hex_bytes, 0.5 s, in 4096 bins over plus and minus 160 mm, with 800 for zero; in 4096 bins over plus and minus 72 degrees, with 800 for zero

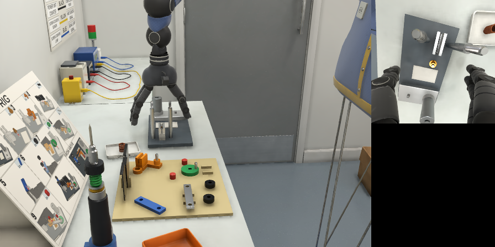R -87 455 1191, -1 100 2, -97 -1 -24, 152, tips 0 -91 177, 15 89 178, -15 90 178. Camera 520, 0 38 93, 100 1 0

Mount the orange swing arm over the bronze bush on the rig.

8D38567048008226241D88008A780580076A7FF80074F808
